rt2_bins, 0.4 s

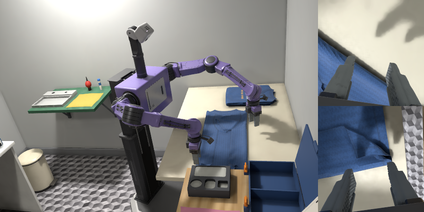R 452 -175 74, 0 0 -100, 28 -96 0, 50. L 632 244 90, 0 0 -100, 73 -68 0, 50. Base. Camera 1097 -1263 1068, -54 71 -45, 83 53 -17

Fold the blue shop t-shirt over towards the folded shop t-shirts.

0 133 144 129 128 128 137 119 130 123 128 128 128 126 120 128 128 118
